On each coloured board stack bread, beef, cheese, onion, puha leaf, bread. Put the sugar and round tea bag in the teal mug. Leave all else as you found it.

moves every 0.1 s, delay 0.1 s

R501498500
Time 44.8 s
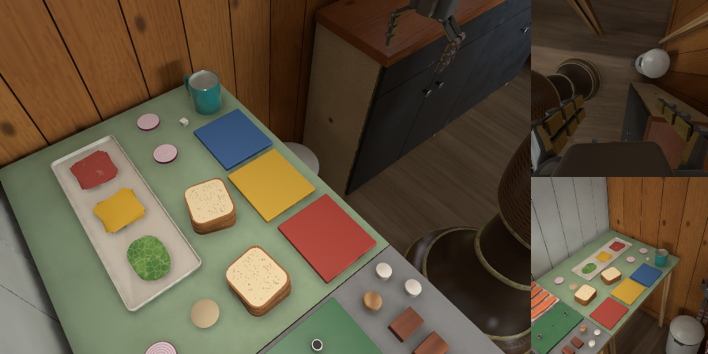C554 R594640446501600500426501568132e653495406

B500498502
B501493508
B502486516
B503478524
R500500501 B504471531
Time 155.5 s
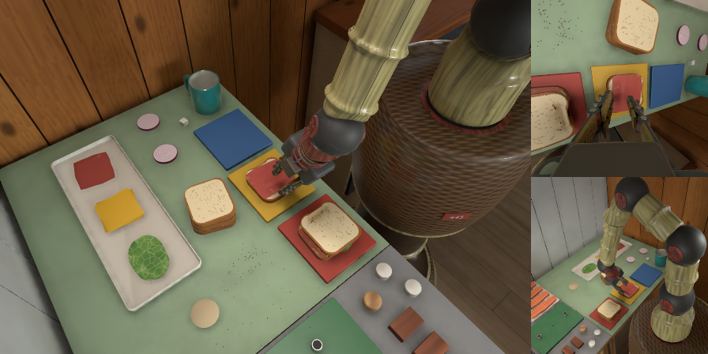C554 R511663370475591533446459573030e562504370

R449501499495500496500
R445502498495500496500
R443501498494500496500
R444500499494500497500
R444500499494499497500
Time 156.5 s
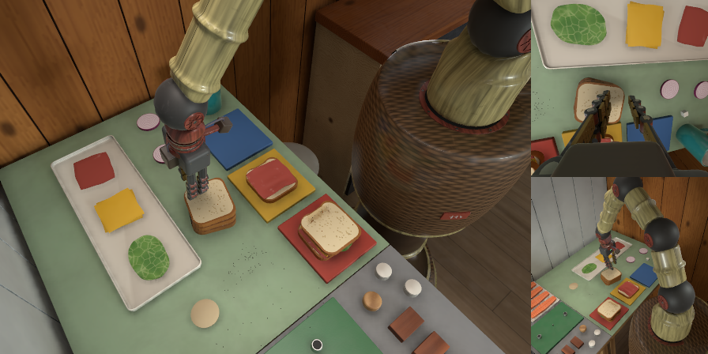C554 R455666368490598515441482579036e526518376

R445501499494499497500
R445501499494499497500
R447501498495500497500
R450501499495500497500
R458501499495500498500
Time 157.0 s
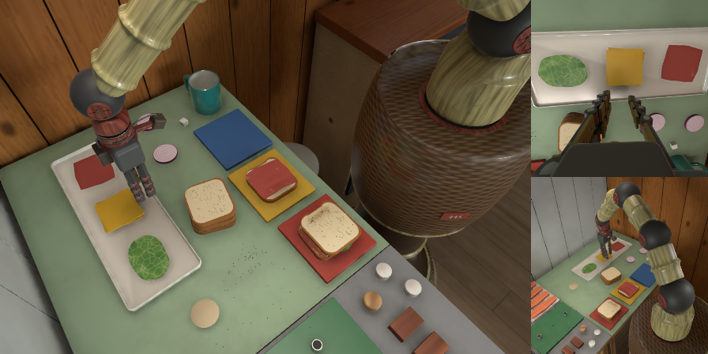C554 R427667366497600505440494580036e510536379

R467500500496500499500
R480499500498500499500
R489498500499500500500
R495498500
R498498501499500501500
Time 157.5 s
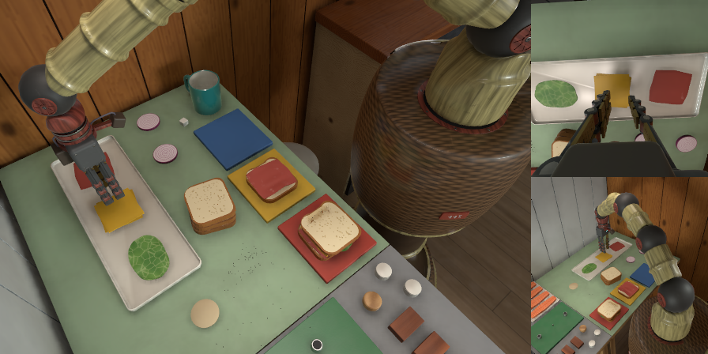C554 R414668366501600501440500580036e505547380

hold
hold
hold
R501502501
R501506501
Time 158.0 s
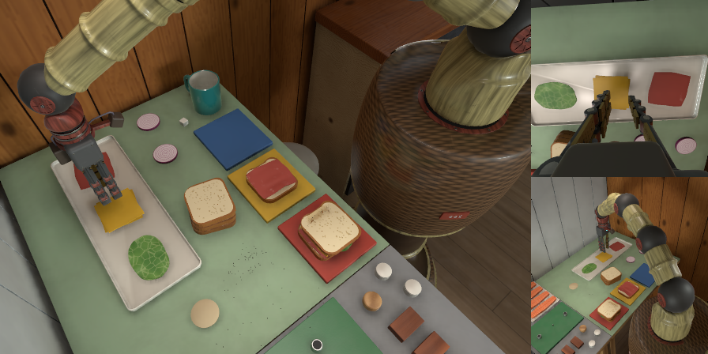C554 R413668366500600500440500580036e504547380

R502514501
R501519501
R502521502
R501518502
R502513501
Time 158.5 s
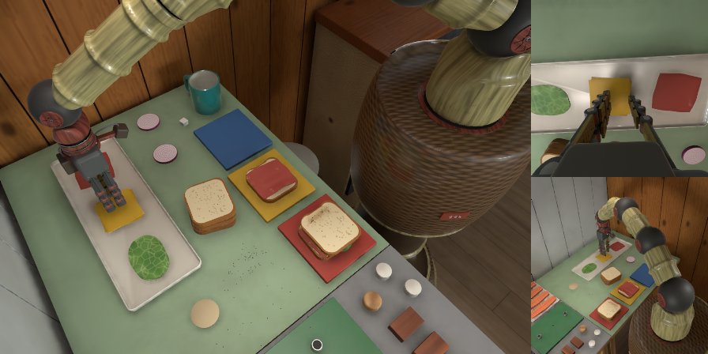C554 R413678366500600500440500580036e502553380

R502508501
R501502501
hold
hold
R501502501500501500490
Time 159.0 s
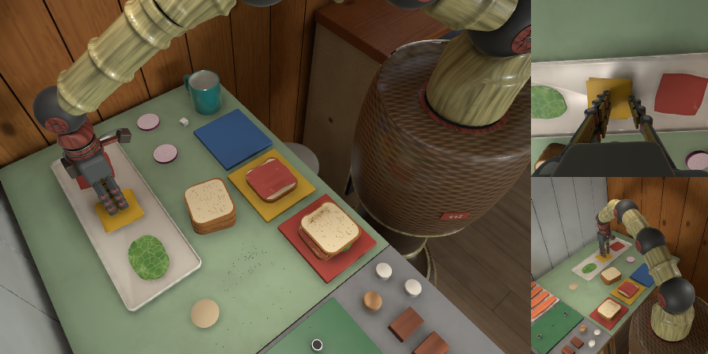C554 R413680366500600500440500580036e502555380

R501503501500501500490
R501503501500500500490
hold
hold
R501502501501500501490
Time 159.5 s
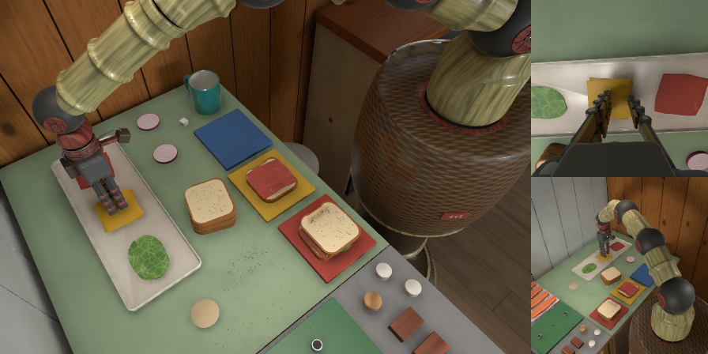C554 R413680366501600499440501580028e502556380

R502502501501500501490
R502502501500500501490
R502502502500500500490
R502501503500500500492
R502501502500500500494
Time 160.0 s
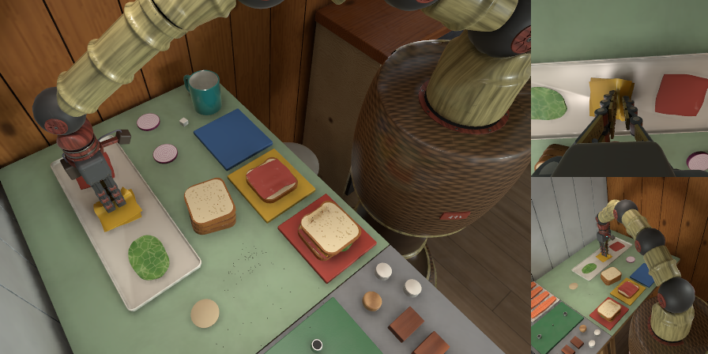C554 R413680366500600500440500580008e502555380

hold
R502500501
hold
R502498501
R502494500
R503486499
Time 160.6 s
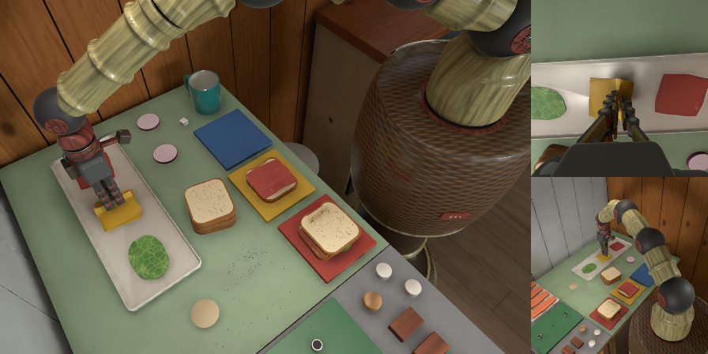C554 R413680366500600500440500580004e502555380

R504475497
R506465496
R510459496
R519460501502500501500
R533469509504500503500
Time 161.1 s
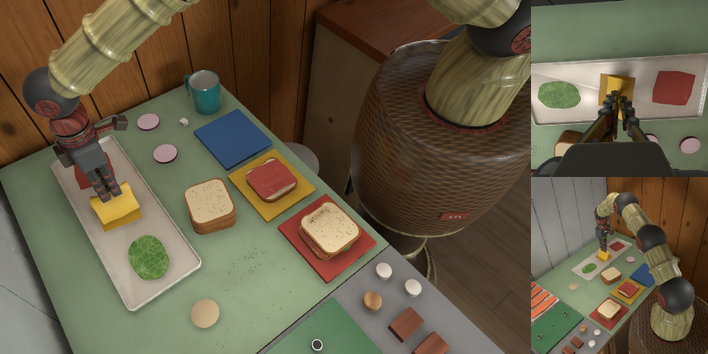C554 R417664364499600501440499580004e508540379

R545480516506500504500
R551486520506500504500
R553488521507500504500
R553490521507500504500
R553490521507500504500
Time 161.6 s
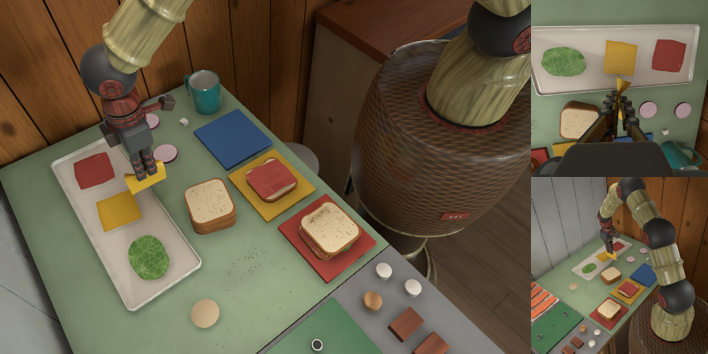C554 R442657373491599511441485579004e524517380

R553490521507501504500
R553490521507501504500
R553492521507500504500
R553496521507500504500e528481502
R554500521507500504500e527485502
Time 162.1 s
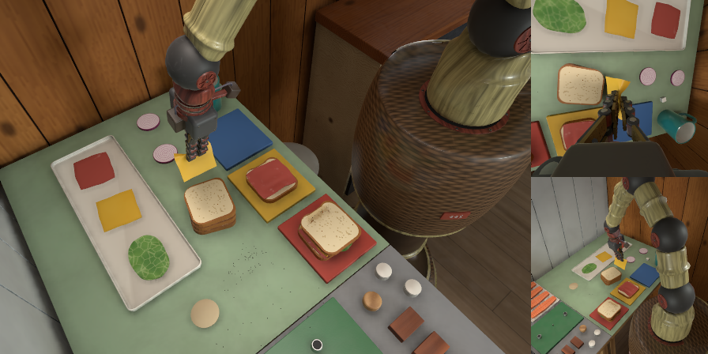C554 R469654384482596522443471577004e542503382

R552503520507500504500e524490501
R550507520506500503500
R543507518506501503500
R536508515505501503500
R526507510504500502500
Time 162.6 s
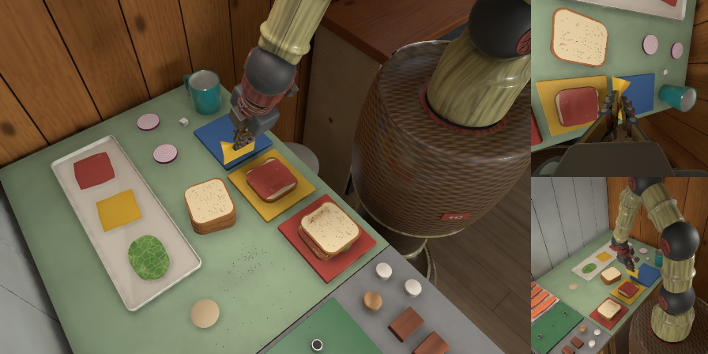C554 R491657393475592532445460573004e555501383

R517505507502500501500
R509502504
R504500503
hold
hold
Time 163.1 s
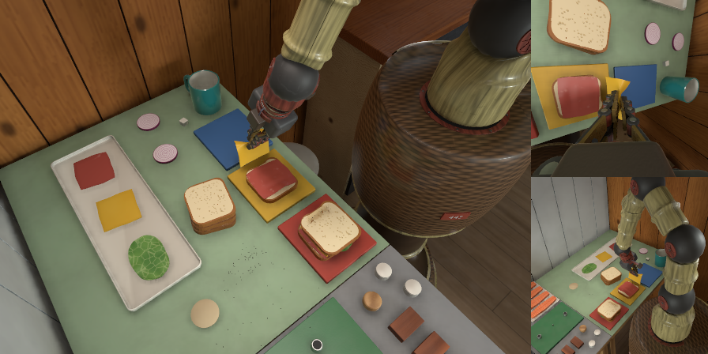C554 R496659394475591533446458573004e557502383

hold
hold
hold
R501499501
R502502500
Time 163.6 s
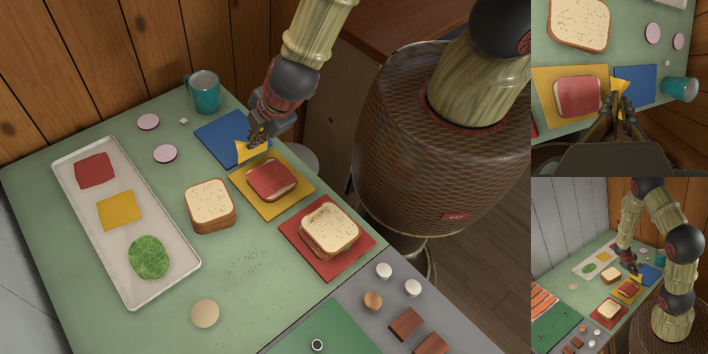C554 R496659394475591534446458573004e557502383

R503506499
R507508493
R512508487
R515507482
R517507480
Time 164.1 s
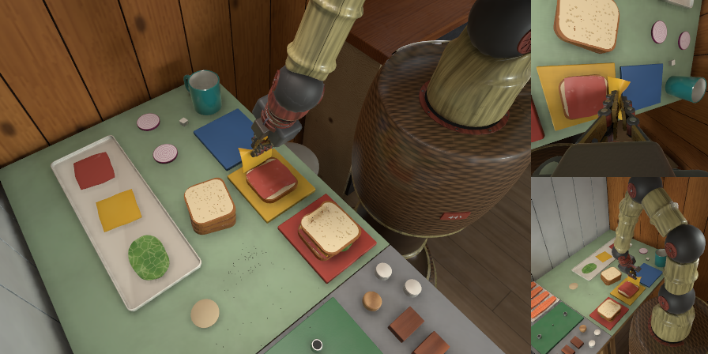C554 R500663390475591534446458573004e557505380

R515510480500500500500
R514513482
R512518486
R510519489
R507516494
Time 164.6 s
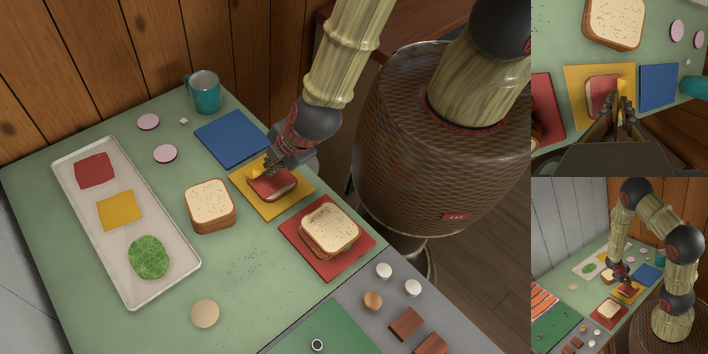C554 R506671381475590534446457572004e557511373

R505509496499500500532
R504502496
R506498495
R506497495
R505497495
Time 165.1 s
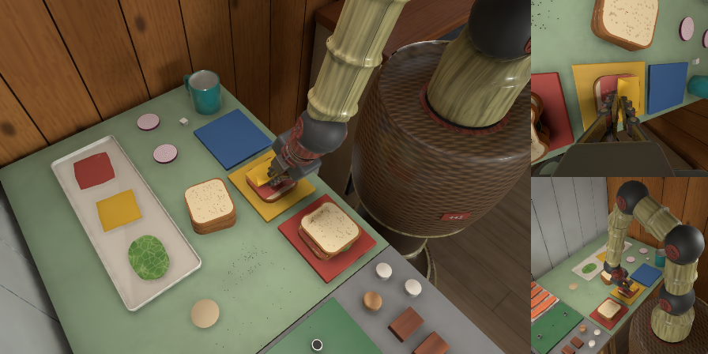C554 R508673378475591534446458573010e557512371

R504498496
R504499496
hold
hold
hold
